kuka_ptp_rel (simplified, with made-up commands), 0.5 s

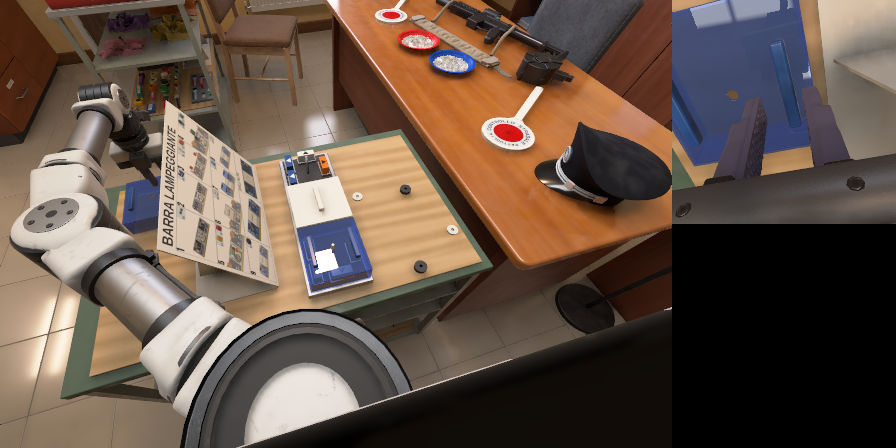R joints -49 89 96 47 86 85 -2, 863 290 110, 0 0 -100, 6 -100 0, 28. Torso joints 608. Base. Camera 239 -18 668, 54 -15 -83, -26 -97 0

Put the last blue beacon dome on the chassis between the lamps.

PTP_REL {A1 -0.04, A2 -0.46, A3 0.23, A4 0.30, A5 0.21, A6 -0.49, A7 -0.28}
